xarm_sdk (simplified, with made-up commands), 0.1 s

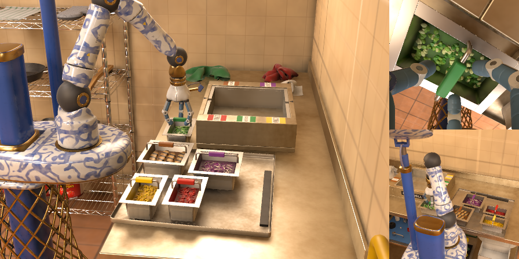R 373 244 95, 1 6 -100, -1 -100 -6, 50, tips 0 -33 147, 28 16 147, -28 17 147. Base. Camera 669 -1496 814, -12 91 -40, 99 13 -1
arm.set_servo_cartesian([372.9, 243.8, 95.1, -176.4, -0.3, -0.5])
arm.set_gripper_position(298)
arm.move_thumb(0.0, -33.1, 146.5)
arm.move_index(28.3, 16.5, 146.7)
arm.move_middle(-28.4, 16.7, 146.7)
base.move(0.0, 0.0, 0.0)

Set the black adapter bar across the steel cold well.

arm.set_servo_cartesian([373.2, 243.5, 113.3, -176.4, -0.3, -0.5])
arm.set_gripper_position(296)
arm.move_thumb(0.0, -32.4, 146.1)
arm.move_index(28.0, 16.6, 146.8)
arm.move_middle(-28.6, 16.6, 146.6)
base.move(0.1, 0.0, 0.0)
